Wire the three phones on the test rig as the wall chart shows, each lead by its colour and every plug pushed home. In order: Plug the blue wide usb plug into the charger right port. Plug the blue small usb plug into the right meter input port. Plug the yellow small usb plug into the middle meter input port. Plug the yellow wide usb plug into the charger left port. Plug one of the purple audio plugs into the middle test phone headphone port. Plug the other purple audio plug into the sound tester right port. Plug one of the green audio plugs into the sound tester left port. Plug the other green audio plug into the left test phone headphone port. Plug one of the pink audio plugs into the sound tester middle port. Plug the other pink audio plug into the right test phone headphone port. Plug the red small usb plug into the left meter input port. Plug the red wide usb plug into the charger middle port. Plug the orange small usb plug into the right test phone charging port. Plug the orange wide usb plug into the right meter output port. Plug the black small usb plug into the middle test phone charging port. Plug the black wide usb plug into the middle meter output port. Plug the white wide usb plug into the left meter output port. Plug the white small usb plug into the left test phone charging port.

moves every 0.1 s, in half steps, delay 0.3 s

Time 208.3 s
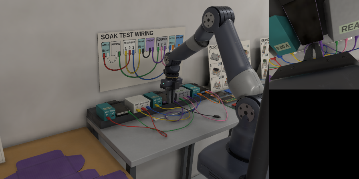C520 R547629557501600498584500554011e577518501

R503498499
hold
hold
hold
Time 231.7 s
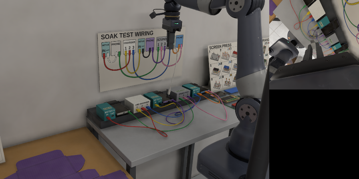C520 R540554540500600500475500597015e589502472

hold
R501498492500504500500
R496498482500508500500
R489498464500514500500
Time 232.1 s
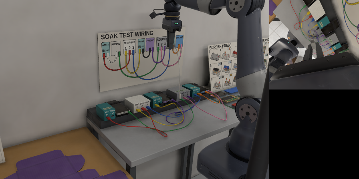C520 R540554540500600500475500597015e589502472

R484500448500518500500
R480500436499524502500
R478500429497528501500
R476502428498528499500
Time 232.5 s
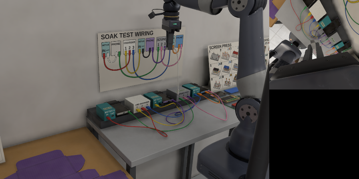C520 R538554535501600500483500599015e590501470

R476506428500528500500
R477508431499526502500
R480512434497526501500
R481514438498524499500
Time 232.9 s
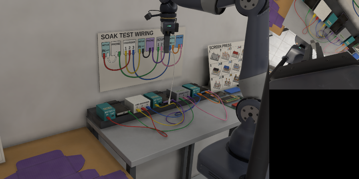C520 R532554520501600500503500600015e592499463

R481516438500524500500
R481520438499524502500
R480522440497522501500
R481524445498522499500
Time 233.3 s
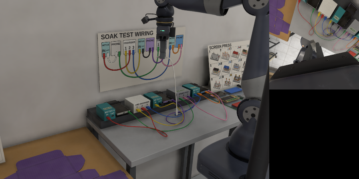C520 R527557505501600500523500597015e595498457

R482528447500522500500
R487532457499516502500
R491534470499512502500
R496534482500508500500
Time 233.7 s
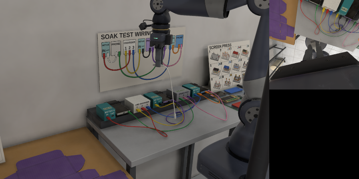C520 R522563493501600500540499592015e597498455

R498538489500504500500
R501538496
R502538501
R497536503
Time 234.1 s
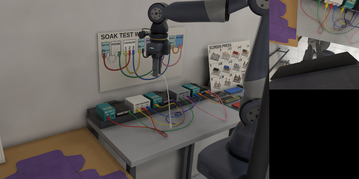C520 R520571486501600501547499588015e597498454

R487534508500502500500
R470526519
R452522528500504500500
R441522535499506502500
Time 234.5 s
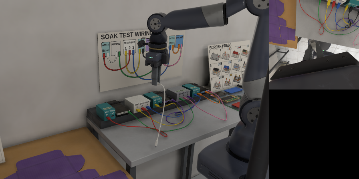C520 R519579487500600500547500588015e595498455

R437526535499508502500
R437534535500512500500
R440542534502514501500
R442548533501518503500
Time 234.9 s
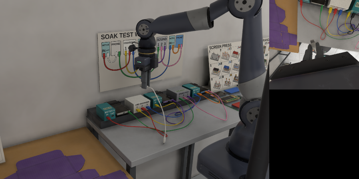C520 R508585493500600500551500586015e584501460

R445554532499522502500
R450560529500524500500
R455564527500524500500
R465558522501520503500
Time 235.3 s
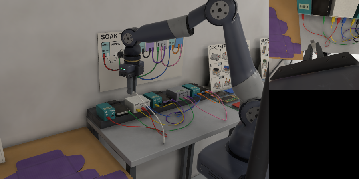C520 R494595500500600500561500579015e568507467

R473552516501516503500
R481548512500514500500
R484548509500514500500
R487548508499512502500
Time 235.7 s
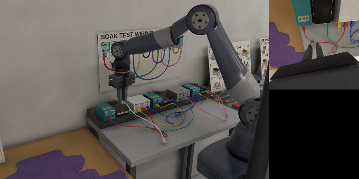C520 R485608506500600500573500568015e556515473

R489548507499512502500
R491548508500512500500
R492544506500510500500
R494532504500508500500
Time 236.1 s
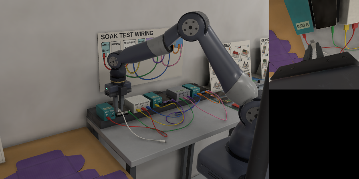C520 R481619508500600499580500560015e549521476

R497518503
R499508502
R502502501
hold
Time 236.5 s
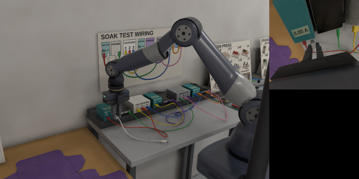C520 R479628510501600499584500554015e544527479

R503498499500502500500
R503498499
hold
R502498501
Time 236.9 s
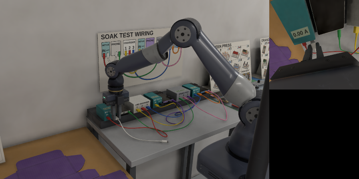C520 R478629510501600499584500554015e544527479

R498498506
R494498513
R492498516
R492500518
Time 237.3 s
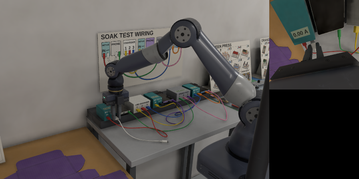C520 R478629510501600499584500554015e544528479

R492498516
R491498520503500503500
hold
hold
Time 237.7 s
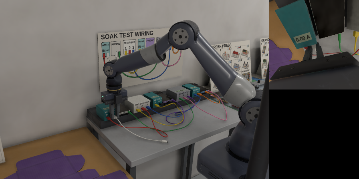C520 R476629512502600498584499554015e542530481

R497498508
R499498504
R501498503
R502498501
